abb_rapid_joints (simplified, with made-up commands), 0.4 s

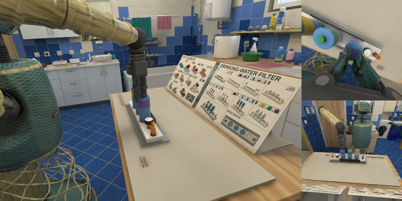R joints 141 34 53 109 -52 -75 36, 657 -108 186, 1 0 -100, 35 -93 0, 16. Torso joints 474. Base. Camera 671 -818 431, 4 93 -37, 100 -7 -5
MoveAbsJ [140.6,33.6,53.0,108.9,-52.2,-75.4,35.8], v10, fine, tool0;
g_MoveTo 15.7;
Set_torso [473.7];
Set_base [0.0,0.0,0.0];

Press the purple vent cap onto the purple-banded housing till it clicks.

MoveAbsJ [140.7,33.6,53.0,109.0,-52.2,-75.3,35.8], v10, fine, tool0;
g_MoveTo 70.2;
